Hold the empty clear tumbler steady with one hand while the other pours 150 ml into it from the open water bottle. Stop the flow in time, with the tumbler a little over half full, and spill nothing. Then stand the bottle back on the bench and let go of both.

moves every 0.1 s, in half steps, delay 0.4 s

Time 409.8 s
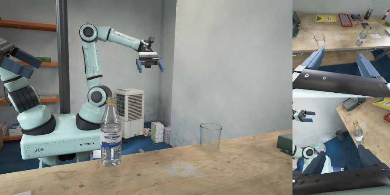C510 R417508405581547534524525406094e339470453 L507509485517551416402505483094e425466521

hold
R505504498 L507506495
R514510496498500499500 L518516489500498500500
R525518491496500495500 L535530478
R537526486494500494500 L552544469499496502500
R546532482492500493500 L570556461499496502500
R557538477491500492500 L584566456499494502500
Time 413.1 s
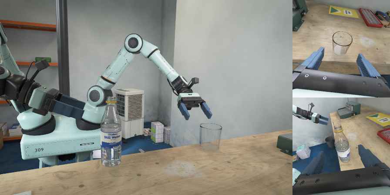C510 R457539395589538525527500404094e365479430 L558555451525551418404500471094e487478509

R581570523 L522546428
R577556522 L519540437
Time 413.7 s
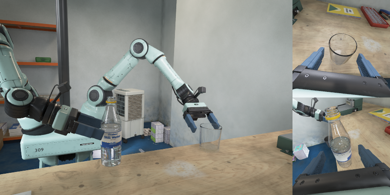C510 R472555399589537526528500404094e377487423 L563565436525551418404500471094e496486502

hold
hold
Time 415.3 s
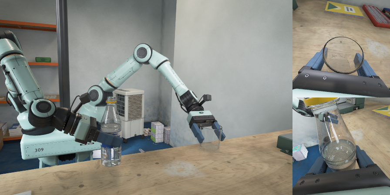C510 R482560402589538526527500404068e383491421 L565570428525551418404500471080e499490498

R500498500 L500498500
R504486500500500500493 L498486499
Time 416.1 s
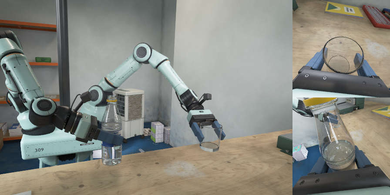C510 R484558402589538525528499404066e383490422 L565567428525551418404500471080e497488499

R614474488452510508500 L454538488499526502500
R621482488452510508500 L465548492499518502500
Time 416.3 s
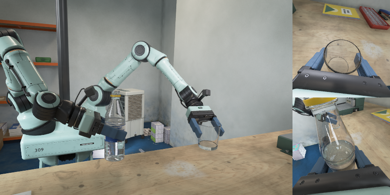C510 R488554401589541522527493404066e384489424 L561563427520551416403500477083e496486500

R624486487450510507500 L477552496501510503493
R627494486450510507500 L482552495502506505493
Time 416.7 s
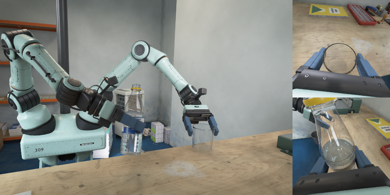C510 R504550400587548508524472407066e395489430 L555563426509549414400502491092e496487499

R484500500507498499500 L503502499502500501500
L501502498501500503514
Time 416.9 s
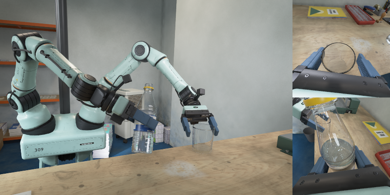C510 R513549399587550499522460411066e402491433 L555563426510548413400505492094e497487499

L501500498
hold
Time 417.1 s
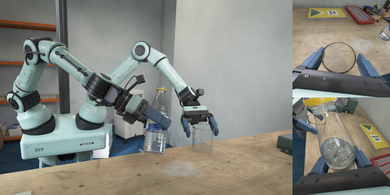C510 R522549398586551491521449416066e411495437 L555564426511548413401507492094e497488500

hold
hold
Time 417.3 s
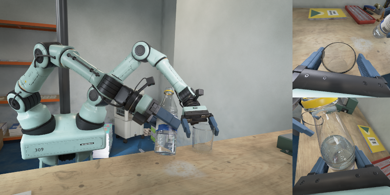C510 R520550398586551493521453414066e408494435 L556564426511548413401509492094e496487500

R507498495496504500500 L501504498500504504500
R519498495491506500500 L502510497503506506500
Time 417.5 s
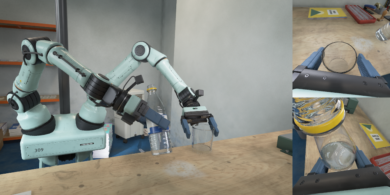C510 R516549398586551497522457412066e405492434 L555564425511548413401507492094e497488500

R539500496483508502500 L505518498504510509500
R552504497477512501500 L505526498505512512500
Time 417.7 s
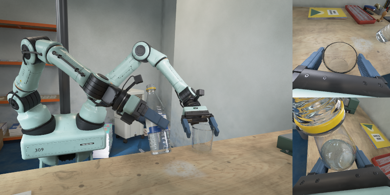C510 R516549399586551498523458412066e404492434 L556564426510548413401506492094e497488500

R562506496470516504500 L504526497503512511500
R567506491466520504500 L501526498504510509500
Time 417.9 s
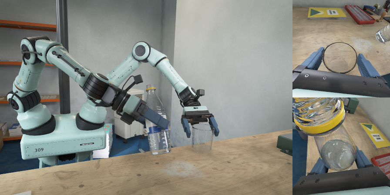C510 R517549398586551496521456413066e405492434 L555564425508548413400505493094e497488499

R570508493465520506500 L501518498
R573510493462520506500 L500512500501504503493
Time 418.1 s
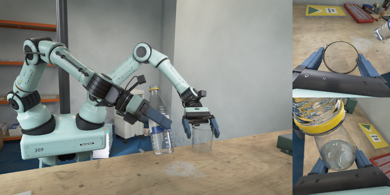C510 R521550398586551491520452414066e408493436 L556566425504550413400503496094e499490498

R568512492460520510500 L500504500
R566512493457518511500 L500502500500500500493
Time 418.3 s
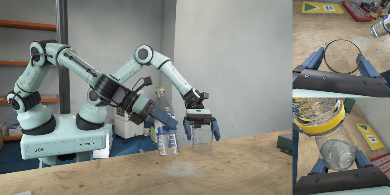C510 R525550397584551483516445418066e413495440 L556568425500550414400500499094e501492497

R562512496456516512500 L500500500
R558512498455512514500 L500500500500500500493
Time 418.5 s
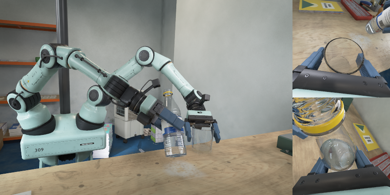C510 R531552397582550474513438422066e420499446 L556569425499551414400499501089e502493497

R550516501457508515500
R542520503459506516500 L500500500500500500493
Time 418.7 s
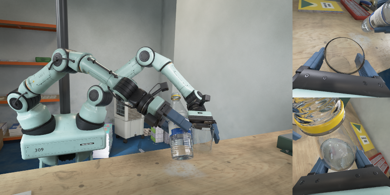C510 R536553396579550465512431428066e427504454 L556569425498551414400499501082e502494497

R532524504463502514500 L500500500500500500504
R521524503467500514500
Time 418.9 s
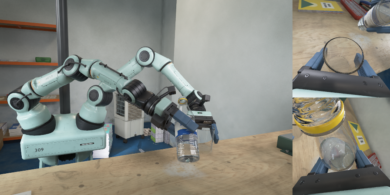C510 R540554395576548456511424436066e434513461 L556569425499551414400499501081e502494497

R512520502474500510500
R505516498479500509500
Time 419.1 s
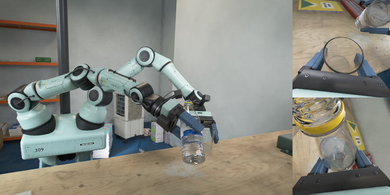C510 R544556395573546450514418444066e438521464 L556569425498551414400499501081e502494497

hold
R502504501492500502500
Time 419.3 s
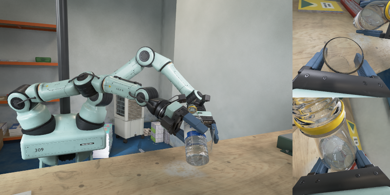C510 R546558395571544445517414452066e439528465 L556569425498551414400499501081e502494497

R500500500
hold
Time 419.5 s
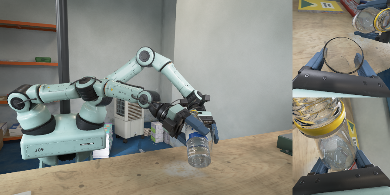C510 R546559395570543443519412457066e440531466 L556569425498551414400499501081e502494497

hold
R496496495498500503492 L492494498500504500492
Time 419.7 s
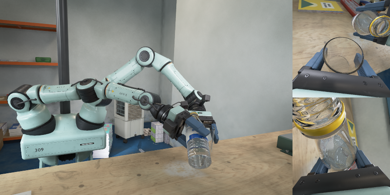C510 R547560395570542442520411460066e440532466 L556569425498551414400499501081e502494497

R493494492497500505500 L482490495500508500500
R487490486493500508500 L471486491500514500500
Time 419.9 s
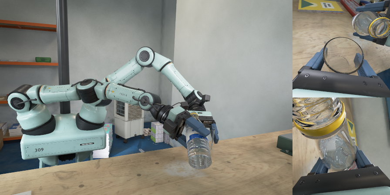C510 R547560395570542441520410460066e440532466 L556569425498551414400499501081e502494497

R483490481492500509500 L465486489500520500500
R479490479492500509500 L460488489499524502500
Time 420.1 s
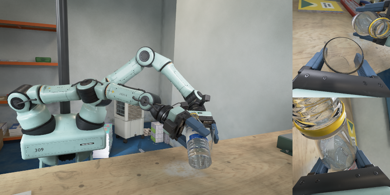C510 R547560395569542441520410460066e440532466 L556569425498551414400499501081e502494497

R479492479491500511500 L460492489500526500500
R480496478491500511500 L458496488500526500500
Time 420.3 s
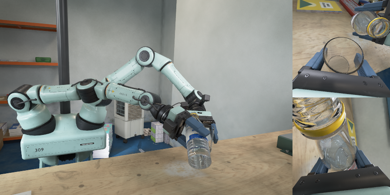C510 R546560394569542441522410461065e440532466 L554569424496551414400499504081e501493497

R480498478490500513500 L458498488500524500500
R480502478491500511500 L456502489500524500500
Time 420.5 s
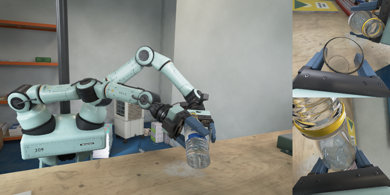C510 R545559393568543440524410463065e440531465 L551568423491551415400498510081e501493496

R482504479491500511500 L457504487500524500500
R485506482492500509500 L461508487500520500500
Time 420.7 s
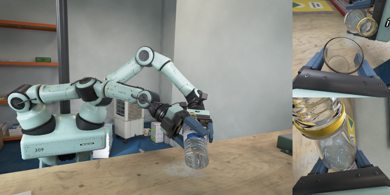C510 R543559391566544439527410465065e440530465 L548567422485551415401498517081e501493496

R487506486 L466510490
L478508495
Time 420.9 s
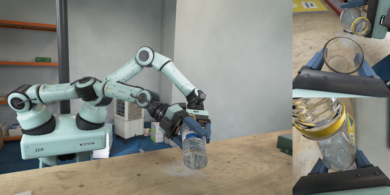C510 R542559389565544438530410467065e440530465 L545567421480551417403498523081e501494495

L488506498
L496500500500502500500
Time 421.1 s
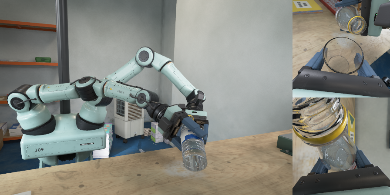C510 R541559388564545437533411469065e440530464 L542568420474551418404498529081e502494494

hold
hold
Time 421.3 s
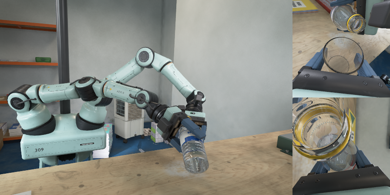C510 R540560387563545437534411470065e440530464 L540569420472551419405498531081e502494494

hold
hold
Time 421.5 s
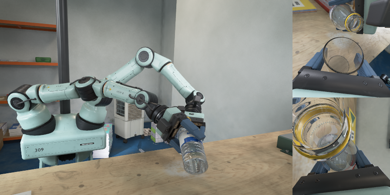C510 R539560386563545437534411470065e440529464 L539569420472551419405498531081e502494494

hold
L500500500
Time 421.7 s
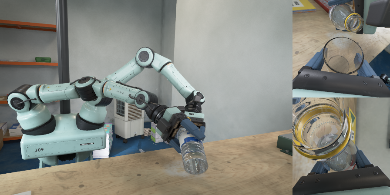C510 R540560386563545437534411470065e440529464 L539569420472551419405498532081e502495494

hold
R498498499497500501500
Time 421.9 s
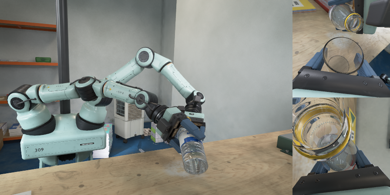C510 R539560386563545437534411470065e440529464 L539569420472551419405498532081e502495494

R498498499497504501500
R498496499496510500500
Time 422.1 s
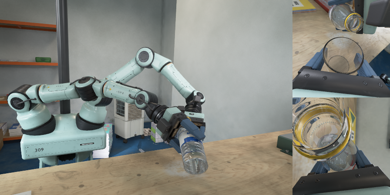C510 R539560386563545437534411470065e440529464 L539569420472551419405498532081e502495494

R498496499494516499500
R497494498490520497500
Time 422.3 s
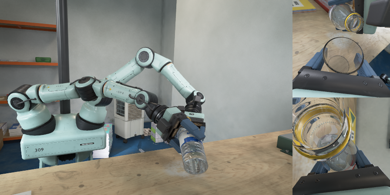C510 R539560387563545437534411470065e440529464 L539569420472551419405498532081e502495494

R497490496485516498500
R498484495479510500500
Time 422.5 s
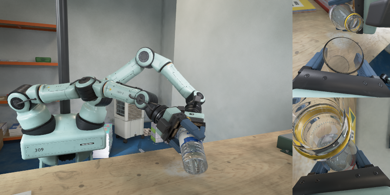C510 R539560386562545435534411470065e440530465 L539569420472551419405498532081e502495494

R498476495473506503500
R500472496470502504500
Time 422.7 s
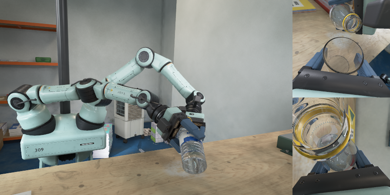C510 R539560386559544432532410470065e440533465 L539569420472551419405498532081e502495494

R499470497470500504500
R500474500476500502500
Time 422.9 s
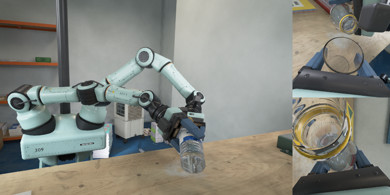C510 R539559386556540428531409473065e441536465 L539569420472551419405498532081e502495494

R498480499483500502500
hold
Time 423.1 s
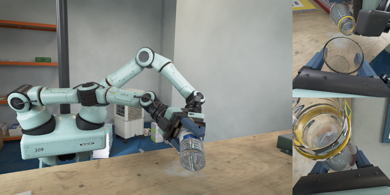C510 R539557385555535424531407479065e441537466 L539569420472551419405498532081e502495494

hold
R500496500496500500500
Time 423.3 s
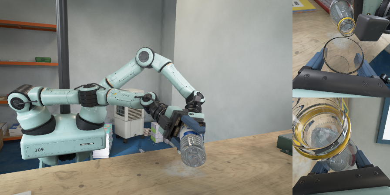C510 R539555385555530422532406486065e441539468 L539569420472551419405498532081e502495494

R500496500
R500496500
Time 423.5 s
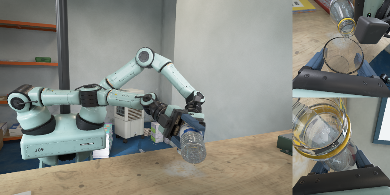C510 R539554385555528421533406489065e441539468 L539569420472551419405498532081e502495494

hold
R498496499497500501500
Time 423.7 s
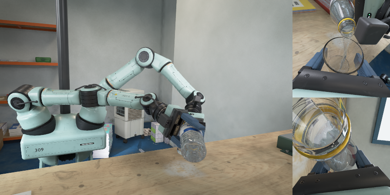C510 R539554385555527421533406490065e442539468 L539569420472551419405498532081e502495494

hold
R500494500
